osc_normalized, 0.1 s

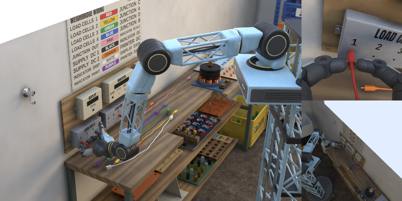R 868 -36 892, 77 -58 -26, -54 -82 20, 12, tips 0 -19 158, 30 125 157, 0 16 160, -30 125 157. Base. Camera 537 1766 2041, 1 -89 -45, -100 -1 1

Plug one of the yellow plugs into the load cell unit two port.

[-0.044, 0.027, 0.050, 0.000, 0.000, 0.000, 0.84, 0.000, 0.000, 0.000, 0.000, 0.000, 0.000, 0.000, 0.000, 0.000, 0.000, 0.000, 0.000, 0.000, 0.000, 0.000]
